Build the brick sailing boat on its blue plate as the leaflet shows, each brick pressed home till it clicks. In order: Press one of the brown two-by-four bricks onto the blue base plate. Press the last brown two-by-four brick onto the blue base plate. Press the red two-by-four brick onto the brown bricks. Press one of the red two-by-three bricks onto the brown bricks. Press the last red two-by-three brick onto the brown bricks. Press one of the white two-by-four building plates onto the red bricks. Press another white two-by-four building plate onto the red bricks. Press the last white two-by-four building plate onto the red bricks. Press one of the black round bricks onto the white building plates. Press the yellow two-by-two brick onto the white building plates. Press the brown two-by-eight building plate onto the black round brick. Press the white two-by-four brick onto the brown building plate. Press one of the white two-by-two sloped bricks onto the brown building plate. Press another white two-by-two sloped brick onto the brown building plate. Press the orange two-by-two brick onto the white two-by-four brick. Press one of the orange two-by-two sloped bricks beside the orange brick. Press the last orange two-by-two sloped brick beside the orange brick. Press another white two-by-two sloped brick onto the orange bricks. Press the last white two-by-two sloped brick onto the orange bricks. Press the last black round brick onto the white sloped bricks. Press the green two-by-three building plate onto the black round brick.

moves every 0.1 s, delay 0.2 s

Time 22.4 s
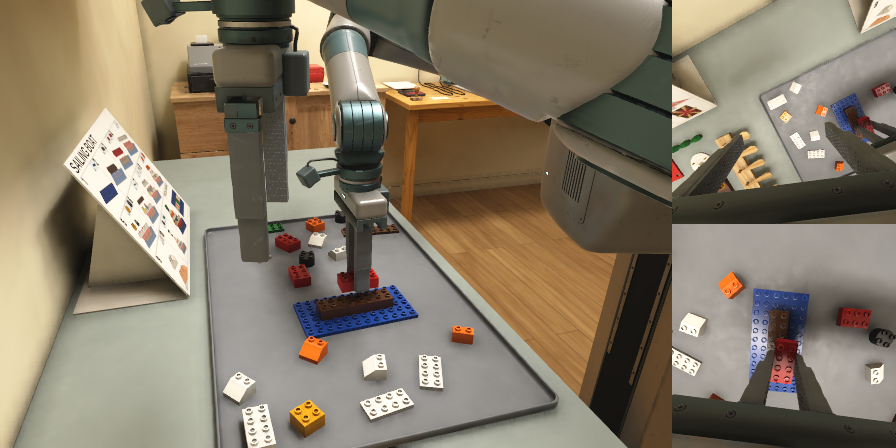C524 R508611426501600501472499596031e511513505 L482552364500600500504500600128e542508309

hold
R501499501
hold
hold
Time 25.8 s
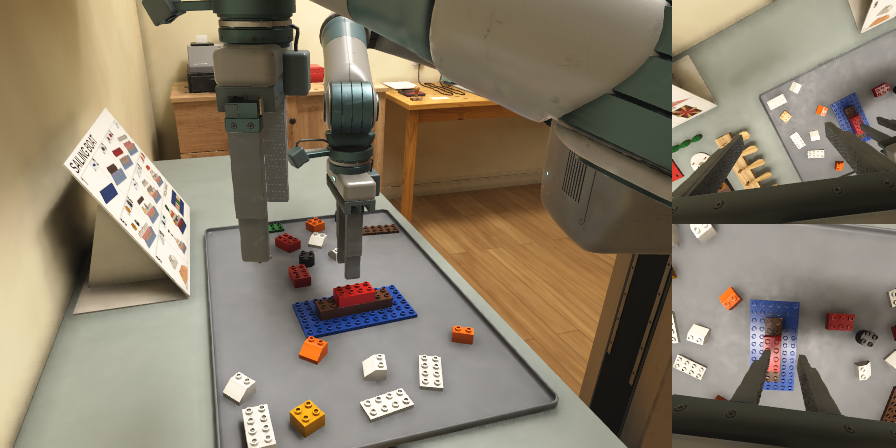C524 R503600433499600500486500599043e513506513 L482552364500600500505500600128e542508309

R469500556500530500500e508498543
R469505556500530500500e508501541
R469508556500530500500
R470511556501529500500
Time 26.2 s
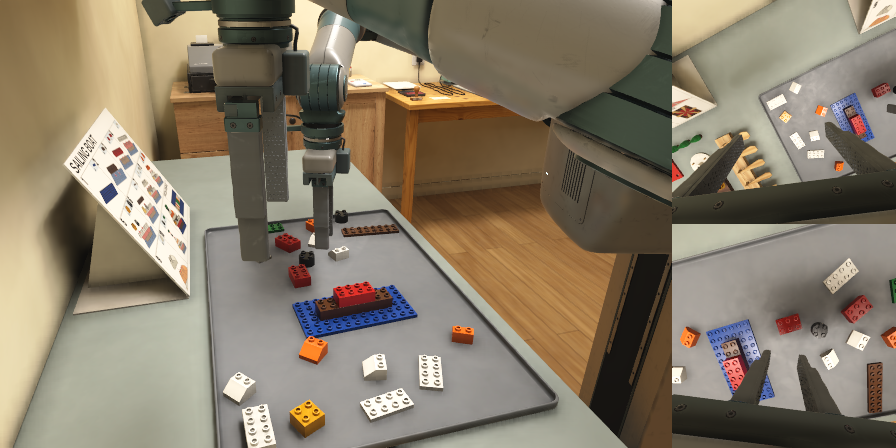C524 R492600452500600500522500598043e516505530 L482552364500600500505500600128e542508309

R470514555501529500500
R471516554501528500500
R472517551500527501500
R477517542500522501500
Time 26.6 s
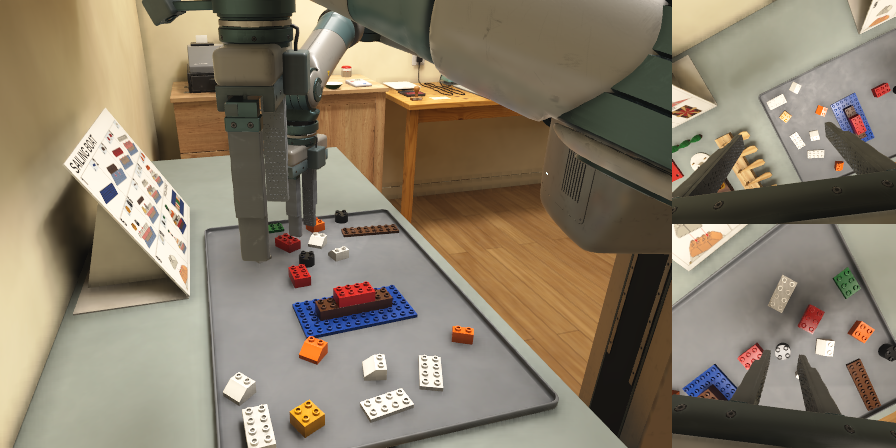C524 R482604471501600500554500584043e519508542 L482552364500600500505500600128e542508309

R484515531500516501500
R492510518
R497505508501504500500
hold
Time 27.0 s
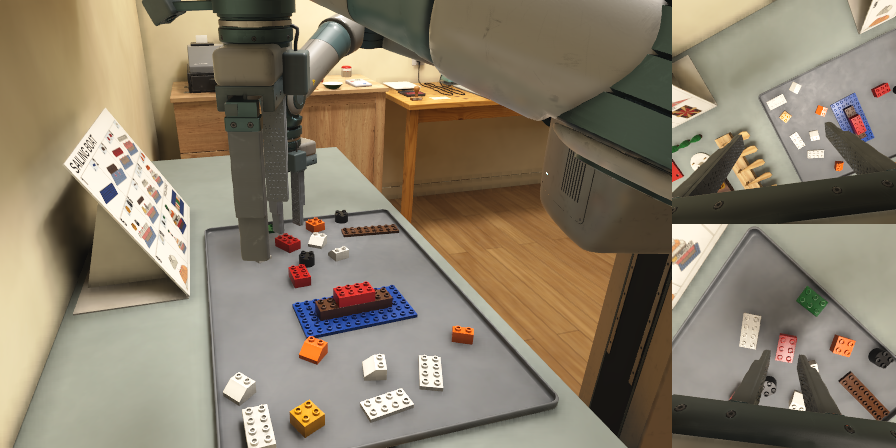C524 R475610484500600500571500570043e521512549 L482552364500600500505500600128e542508309

hold
hold
R501511500
R501523500
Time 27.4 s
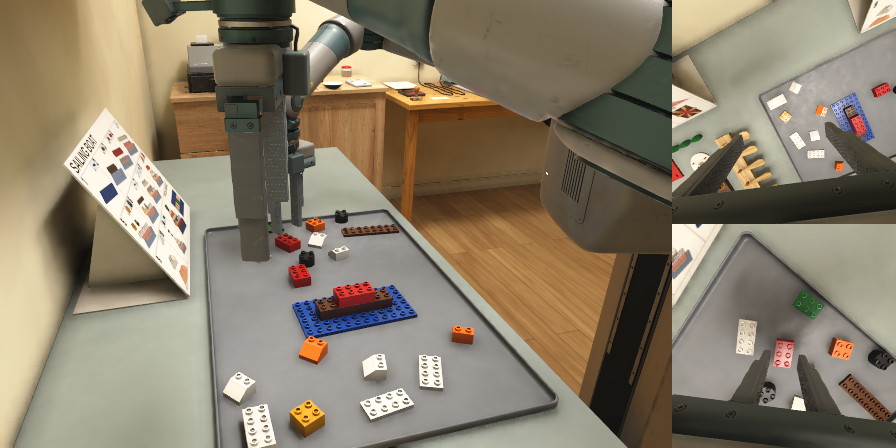C524 R475610484500600501572499570043e521512549 L482552364500600500505500600128e542508309

R501529500e494516496
R500524500499500501500e495513496
R501514501
hold
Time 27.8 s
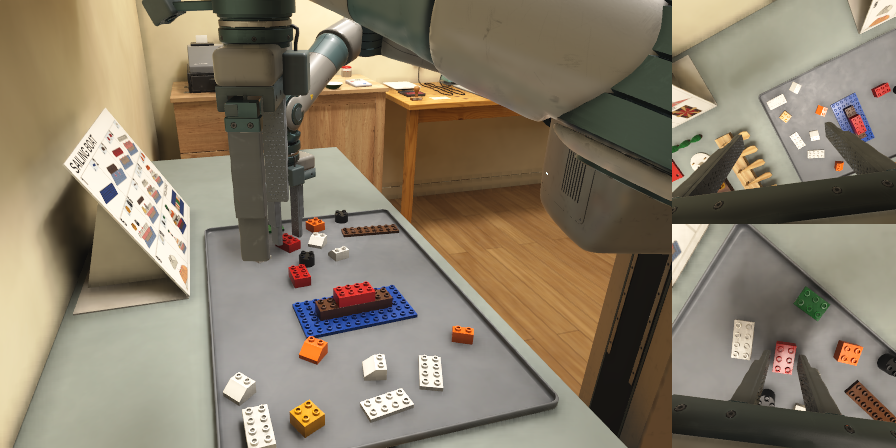C524 R475619484500600500572500570043e519516548 L482552364500600500505500600128e542508309

R501500501500500500500
R501499501500500500460
R501499500500500500460
R501499501500500500469
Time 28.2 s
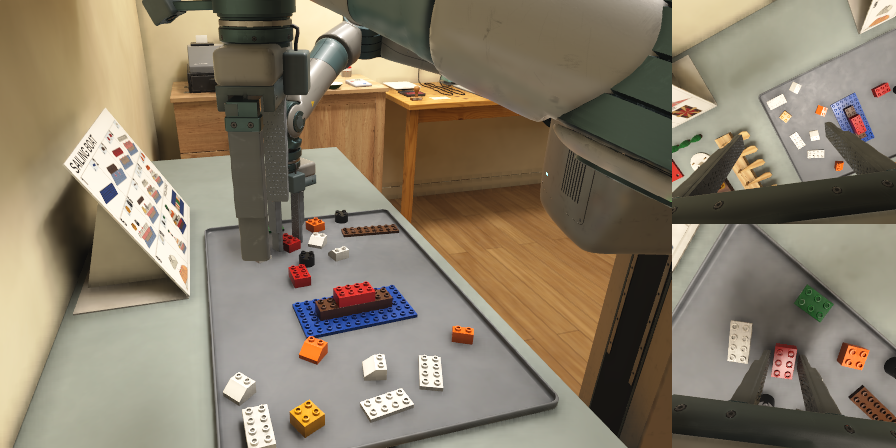C524 R475620484500600500572500570040e519517548 L482552364500600500505500600128e542508309

hold
R501498499500499500500
R499490490500496500500
R497481478500491500500
R495477465500485500500
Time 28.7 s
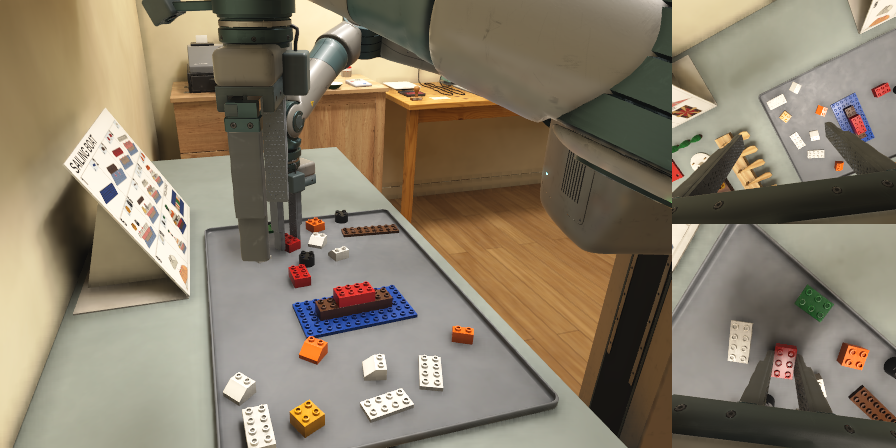C524 R475619483500600500571500571031e519517547 L482552364500600500504500600128e542508309

R496480455500480500500
R497484450500478501500
R500487449500477501500
R504489451499477500500
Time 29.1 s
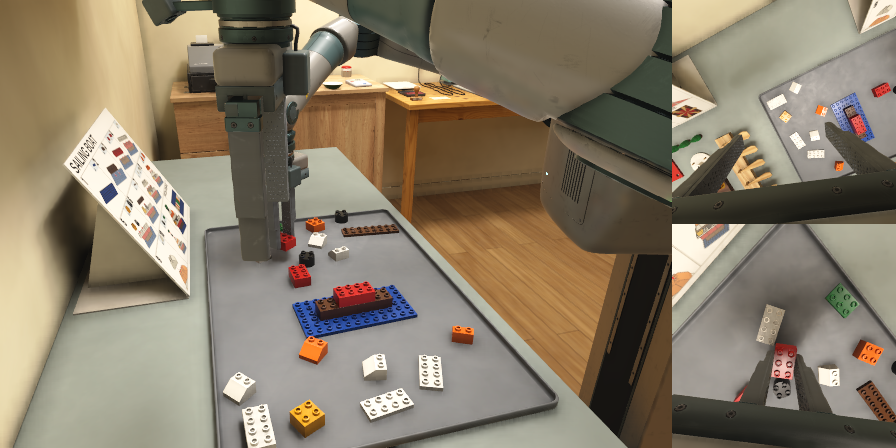C524 R473613471500600500557499582031e516515540 L482552364500600500504500600128e542508309

R507490452499477500500
R511492454499477500500
R514492454500477501500
R518494456500477500500e496500465
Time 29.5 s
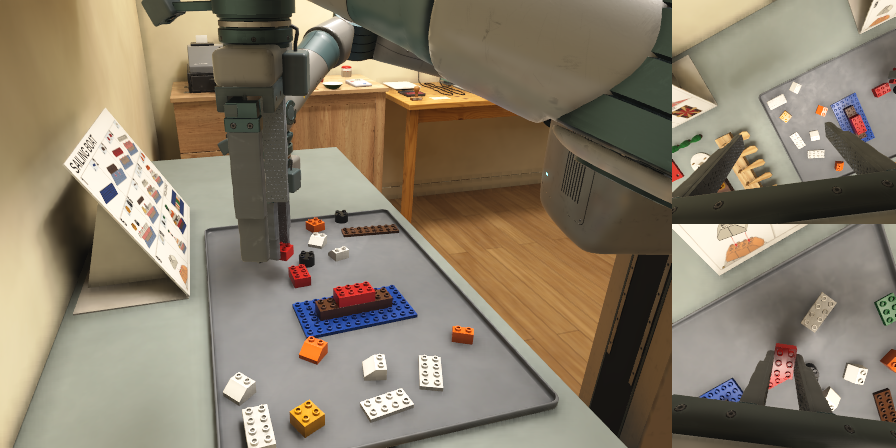C524 R473610454500600500533500594031e512515527 L482552364500600500504500600128e542508309

R521494456500477500500
R525495458499477500500
R529497458499477500500
R532499460499477500500
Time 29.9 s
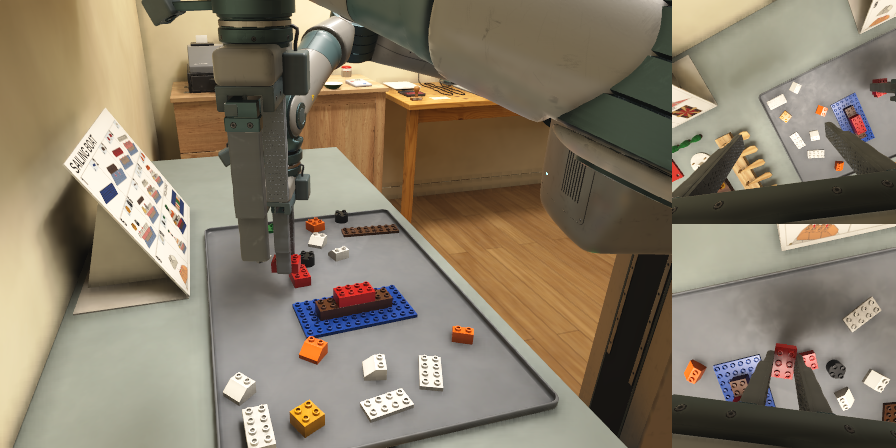C524 R479608438500600500505500600031e511515514 L482552364500600500505500600128e542508309

R534502462500478500500
R529508470500482500500
R522513479500487500500
R513511490499493500500
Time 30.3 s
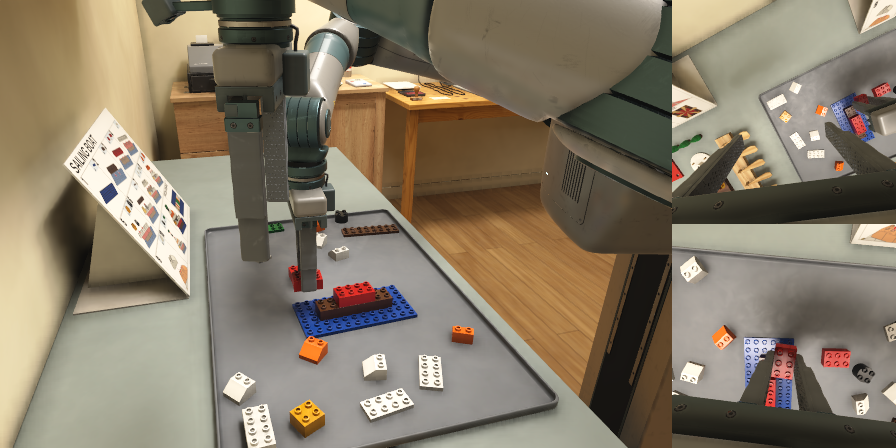C524 R489608424500600500478500598031e510515504 L482552364500600500505500600128e542508309

R506506497
hold
hold
hold
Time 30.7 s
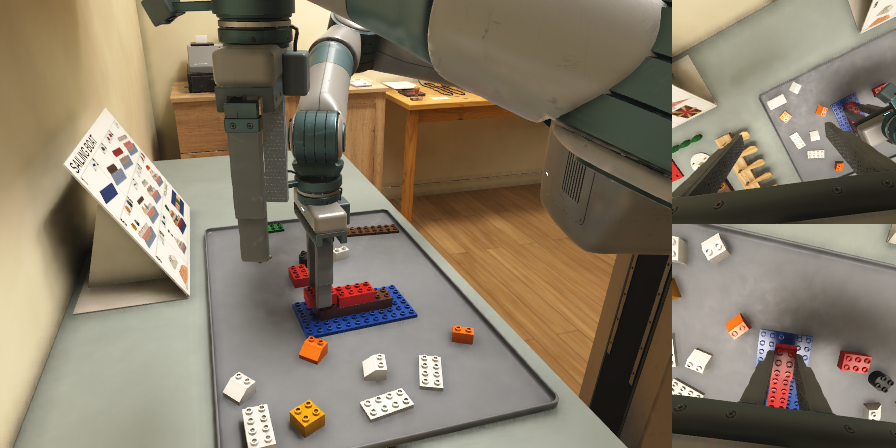C524 R493611420500600500470500595031e510518499 L482552364500600500505500600128e542508309

R503503502
R504507504
R504506504
R503502501
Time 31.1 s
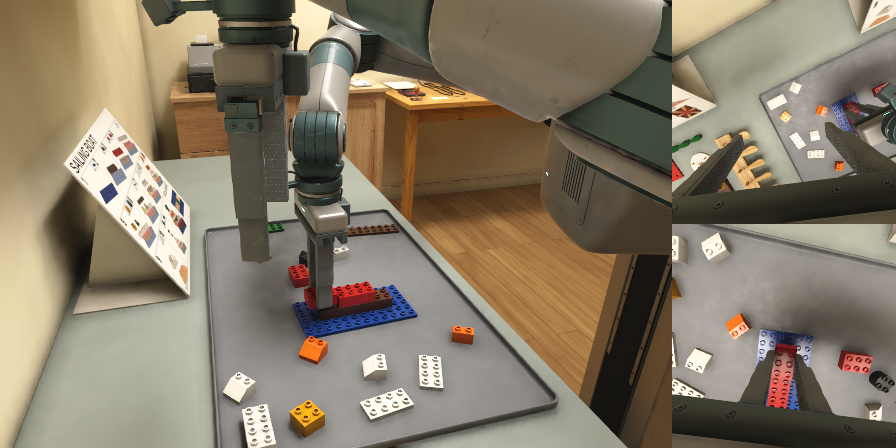C524 R494612420500600500470500595031e510518499 L482552364500600500505500600128e542508309

R503501499501500500500
R503501498
hold
R501501500
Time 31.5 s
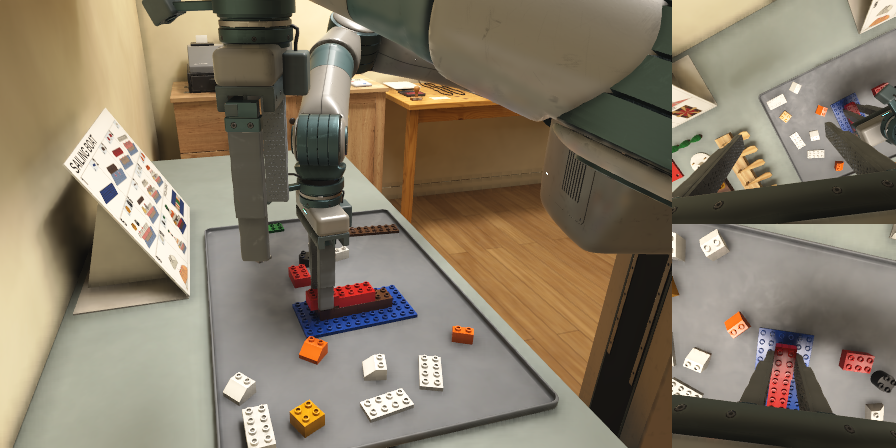C524 R494613420500600500470500595031e510518500 L482552364500600500505500600128e542508309

R500505501
R500509501
R500510501
hold
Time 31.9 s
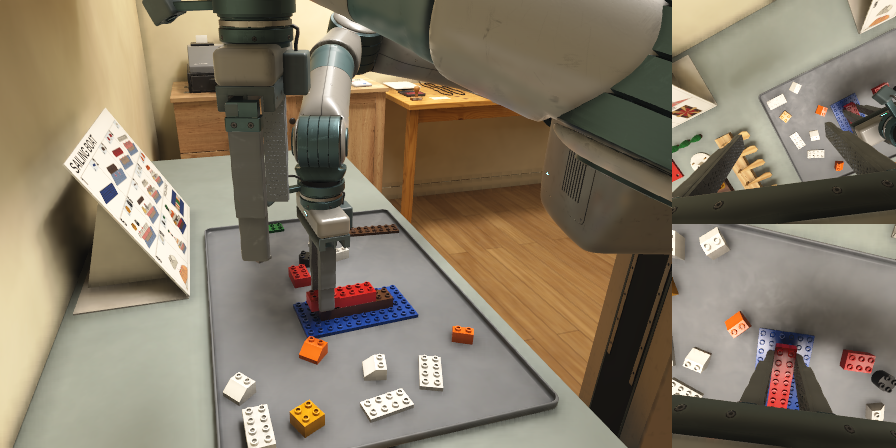C524 R494613420500600500470500595031e510519499 L482552364500600500505500600128e542508309

hold
R500503501
R500500501
R500499501
R500499501500500500512
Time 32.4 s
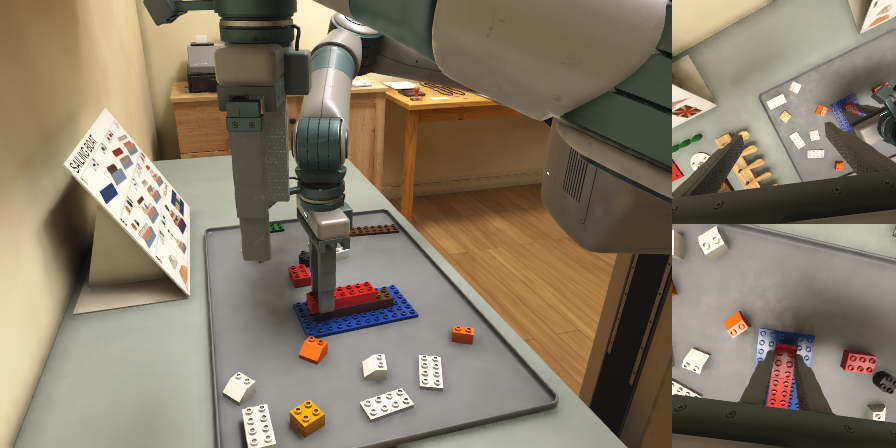C524 R494614420500600500470500595031e510519499 L482552364500600500504500600128e542508309

hold
hold
hold
R501496501
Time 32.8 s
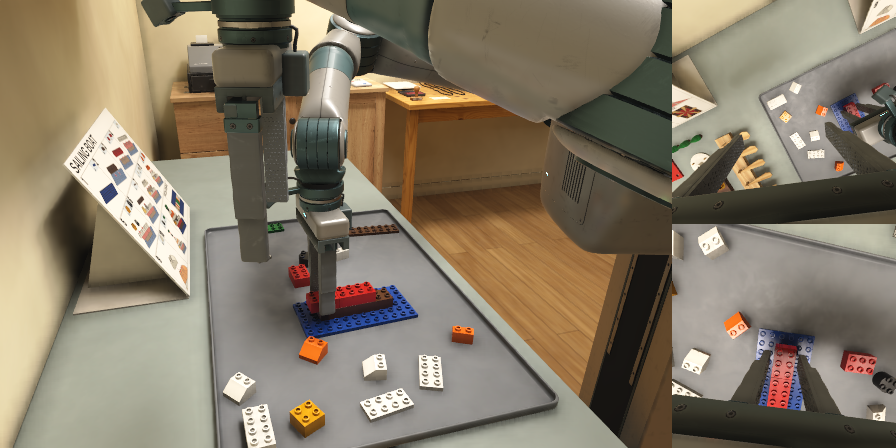C524 R494614420500600500470500595043e510519499 L482552364500600500504500600128e542508309

R501484503500502500500
R499470506500507500500
R496465514500520500500
R493470522500532500500
R490481529500541500500e505480521
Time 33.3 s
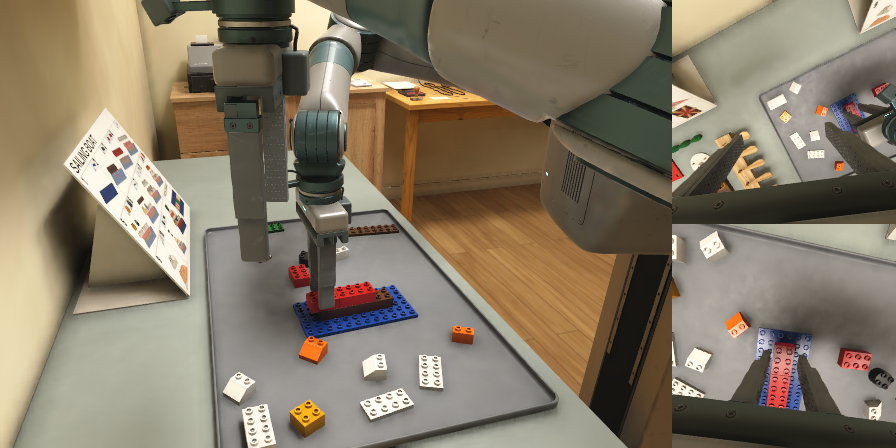C524 R494608421500600500474500597043e511514501 L482552364500600500505500600128e542508309

R489490530500544500500e505483521
R489497531500545500500
R490502530500544500500
R490506531500544500500
